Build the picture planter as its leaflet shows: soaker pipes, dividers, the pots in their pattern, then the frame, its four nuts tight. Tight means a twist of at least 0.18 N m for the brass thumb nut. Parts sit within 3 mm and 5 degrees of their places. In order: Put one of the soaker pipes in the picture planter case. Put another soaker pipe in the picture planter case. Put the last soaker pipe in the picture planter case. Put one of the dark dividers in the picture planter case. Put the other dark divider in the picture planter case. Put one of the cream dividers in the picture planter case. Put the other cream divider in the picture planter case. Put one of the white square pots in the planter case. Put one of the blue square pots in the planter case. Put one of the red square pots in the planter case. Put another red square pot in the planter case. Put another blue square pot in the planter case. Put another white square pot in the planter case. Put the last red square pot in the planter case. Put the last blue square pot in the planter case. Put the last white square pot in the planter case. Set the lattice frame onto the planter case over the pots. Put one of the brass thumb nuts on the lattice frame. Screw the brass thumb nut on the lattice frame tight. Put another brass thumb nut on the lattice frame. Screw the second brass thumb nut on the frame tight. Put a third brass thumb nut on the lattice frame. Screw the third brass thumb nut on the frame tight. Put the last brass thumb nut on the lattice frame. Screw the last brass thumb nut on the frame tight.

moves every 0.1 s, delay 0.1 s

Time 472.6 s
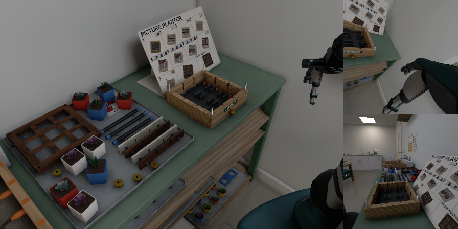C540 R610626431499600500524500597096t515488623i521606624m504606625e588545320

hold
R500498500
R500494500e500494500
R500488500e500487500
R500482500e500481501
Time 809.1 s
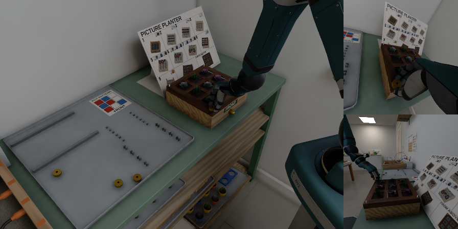C540 R538655447472596499496500600018t511530624i524565626m506561624e569522392

Rt502493500i499506499m500507500
Rt503494500i500504499m501508501
R500500500t502497501i501501500m501508502
Ri501499500m501507502
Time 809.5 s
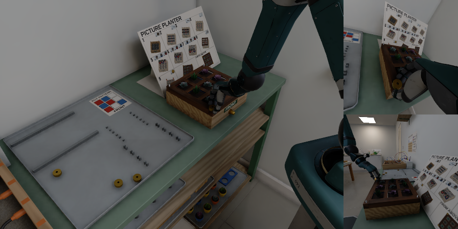C540 R538655447471596499496500600031t514524624i523571625m506569624e569522392

Rt501501500
Ri500499500
Rt501500500m500504502
hold
Rm500503502
R498502500500495496500
R497503501502487490500
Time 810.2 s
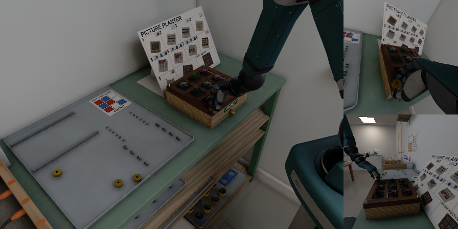C540 R538655447471596499497500600031t515524624i524570625m507571625e569522392

R495503500503479484500m500503501
R494502500504473481500
R494502499506470480500
R495502498509470481500m500503502
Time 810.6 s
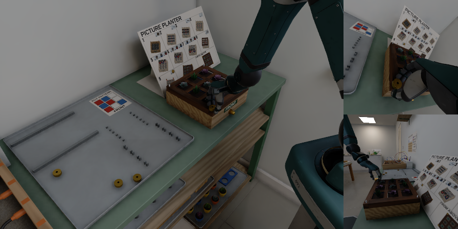C540 R538655447491600498470499595031t515524624i524570625m506571625e568522391

R495501498509473484500
R496502497508477486500m500497500
R498502497505486491500m500496499
R499503498502494496500
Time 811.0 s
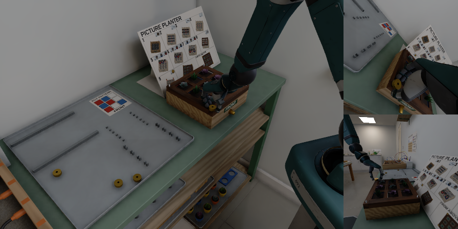C540 R537655447514598513436499577032t515524624i523569625m506573627e566522390

Rm500498499
hold
Ri501500500
R500503498499500499500
R500503497499499499500i502501501
R500503497
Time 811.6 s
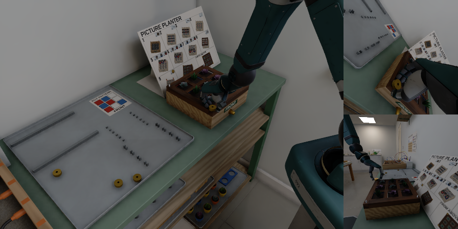C540 R537655447516597516432499573030t515524624i523569625m506569625e566522390

R501503497499499499500
hold
hold
Rt500504500i500495500m500496500
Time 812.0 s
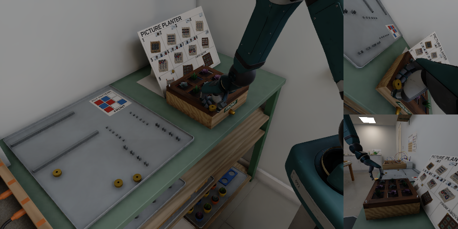C540 R537655446517597516431500573030t515524624i524569626m506569625e566522389

Rt500505500i500494500m500495500
Rt500505500i500493500m500495500
R501504499t500505500i499492499m500494500
Rt500500499i499492500m500499500
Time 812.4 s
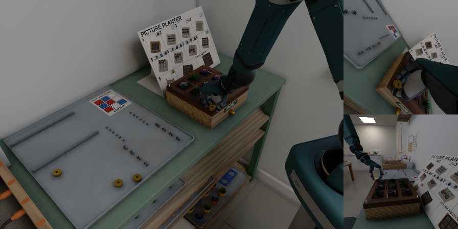C540 R537655446516597516431500572023t515527625i524566626m506565626e566522389

Ri499492499
Rt501511497i499494498m500494497
Rt503524493i498490495m499488495
Rt504534488i497484494m499484493
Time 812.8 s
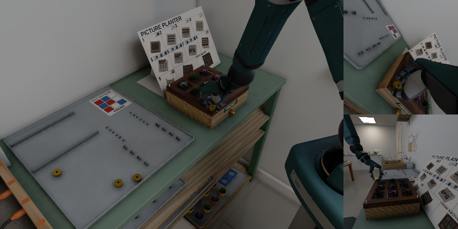C540 R536655446516597516431500572020t515528624i524562626m506564625e566522389

Rt504533487i497484494m499484493
Rt503531487
Rm500483492
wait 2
R503503501498503501500
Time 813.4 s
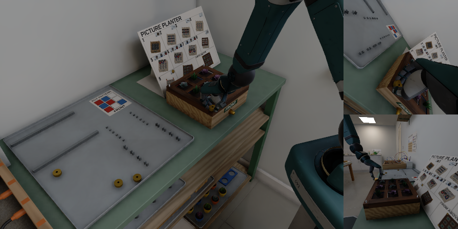C540 R536655446517597516431500572017t516531624i524562625m507564625e566522389

R504503502496507503500
R505503503495511505500
R506503503494513507500
R506503503494515508500
